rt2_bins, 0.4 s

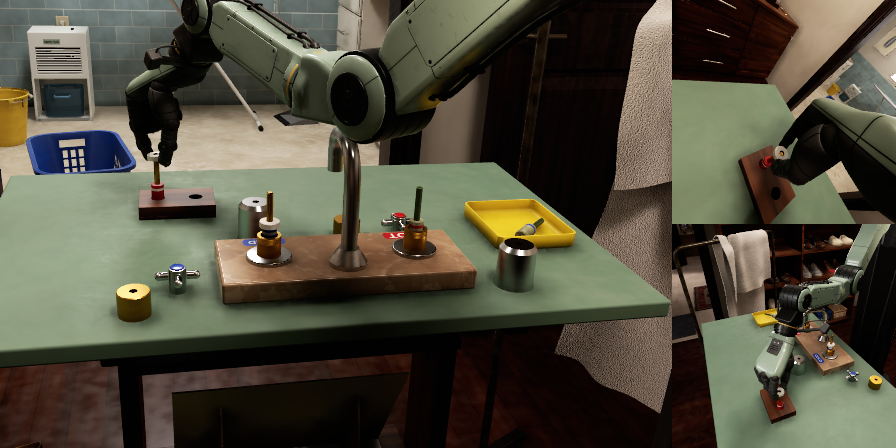R 819 130 899, 0 -1 -100, 97 25 0, 10, tips 20 36 148, 21 76 150, 8 54 76, -13 52 67. Base. Camera -302 558 1278, 76 -53 -39, -56 -83 4

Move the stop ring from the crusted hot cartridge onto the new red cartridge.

0 128 128 102 128 128 128 255 128 128 128 128 128 128 128 128 128 128 128 128 128 128 128
